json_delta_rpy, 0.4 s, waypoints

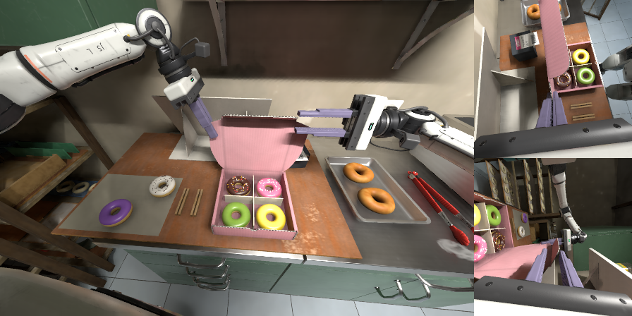R 541 -38 281, -20 98 -2, 22 6 97, 32. L 522 203 219, 8 -37 -92, -98 -20 -1, 2. Base. Head 16 42. Camera 151 23 482, 72 20 -67, 27 -96 0

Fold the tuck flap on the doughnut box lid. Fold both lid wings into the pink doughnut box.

{"right": {"position": {"x": 6.1, "y": -48.3, "z": -17.0}, "rotation": {"roll": -15.3, "pitch": -22.5, "yaw": 11.4}}, "left": {"position": {"x": -0.1, "y": 0.4, "z": 0.0}, "rotation": {"roll": -0.1, "pitch": 0.1, "yaw": 0.0}, "grip": 0.00}, "base": {"forward": 0.1, "left": 0.0, "turn_left": 0.0}, "head": {"pan": -0.1, "tilt": 0.0}}
